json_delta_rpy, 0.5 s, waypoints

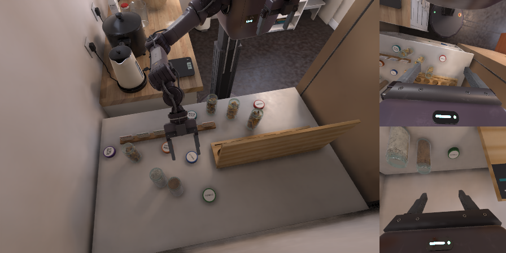R 661 -513 246, 79 -6 -62, 8 100 0, 80. L 304 -31 398, 0 0 -100, 0 100 0, 110. Base. Camera 901 -542 862, -49 11 -87, 28 96 -4

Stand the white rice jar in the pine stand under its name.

{"right": {"position": {"x": 1.4, "y": -4.5, "z": -3.4}, "rotation": {"roll": 0.3, "pitch": 0.1, "yaw": 0.0}}, "left": {"position": {"x": 1.5, "y": -5.4, "z": -0.9}, "rotation": {"roll": 0.3, "pitch": 0.1, "yaw": 0.0}}, "base": {"forward": 0.0, "left": -0.8, "turn_left": 0.0}}
